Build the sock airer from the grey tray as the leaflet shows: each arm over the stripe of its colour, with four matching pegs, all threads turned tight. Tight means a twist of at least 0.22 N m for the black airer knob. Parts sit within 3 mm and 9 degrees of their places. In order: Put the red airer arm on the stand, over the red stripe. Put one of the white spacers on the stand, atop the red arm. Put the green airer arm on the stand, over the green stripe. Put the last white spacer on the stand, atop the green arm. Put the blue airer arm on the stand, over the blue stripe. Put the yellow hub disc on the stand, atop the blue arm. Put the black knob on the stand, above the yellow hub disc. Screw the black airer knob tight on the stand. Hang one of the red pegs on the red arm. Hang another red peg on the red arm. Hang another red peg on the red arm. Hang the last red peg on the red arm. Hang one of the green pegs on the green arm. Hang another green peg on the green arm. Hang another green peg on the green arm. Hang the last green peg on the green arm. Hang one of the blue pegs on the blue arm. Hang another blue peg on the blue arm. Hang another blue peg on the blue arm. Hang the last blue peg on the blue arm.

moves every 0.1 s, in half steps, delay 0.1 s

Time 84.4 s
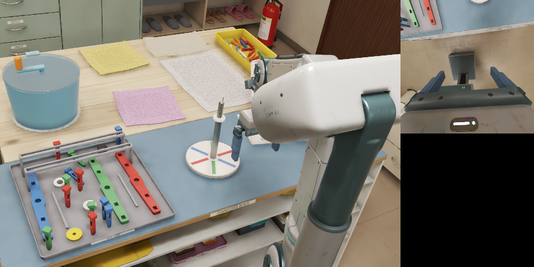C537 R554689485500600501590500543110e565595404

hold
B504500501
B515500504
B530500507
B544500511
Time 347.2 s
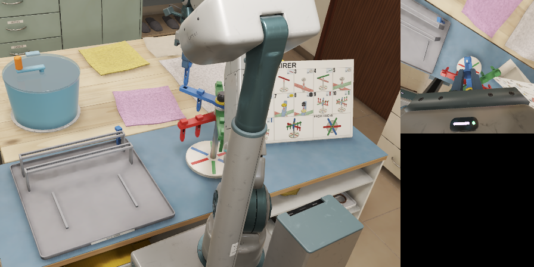C537 R509688587500600501548500588017e536619503

hold
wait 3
R498508501
R499516503501500502500
R499520503
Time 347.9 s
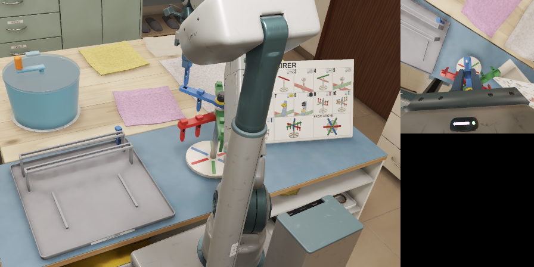C537 R509689587500600501548499588017e536619503

R500518500
R500516500
R500520500
R500532500
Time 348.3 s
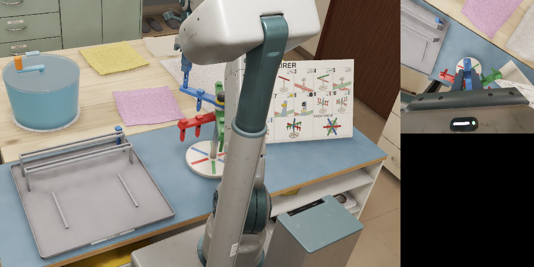C537 R509693588499600501548499588017e537620504

R500546500
R500554500
R498556501
R500546500
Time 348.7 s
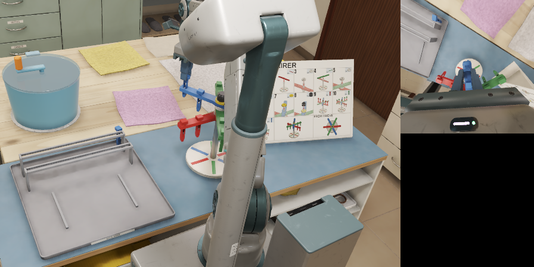C537 R509701588499600501548500588017e537621505

R500532500
R500516500
hold
hold
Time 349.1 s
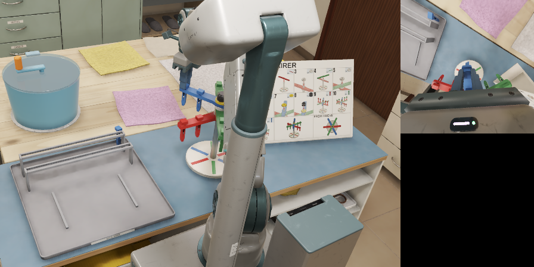C537 R509708588499600501548499588017e537623507

R500502500500500500511
hold
hold
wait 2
R500498500
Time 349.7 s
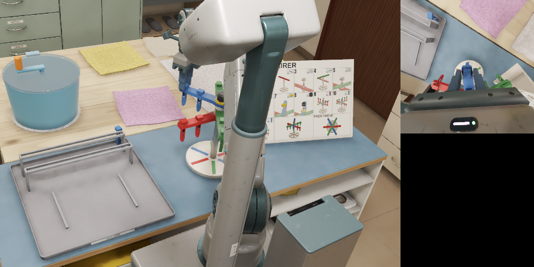C537 R509708588499600501548499588028e537623507

hold
hold
hold
R500480500
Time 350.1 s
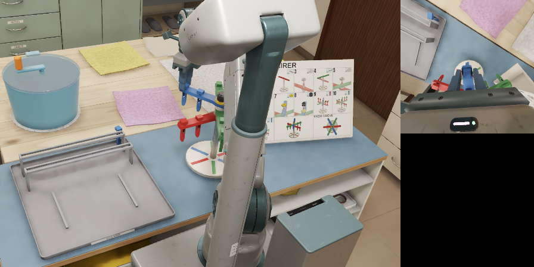C537 R509708588499600501548499588028e537623507

R498464501
R493462500500502500500
R486478500498504501500
R463496502498506501500
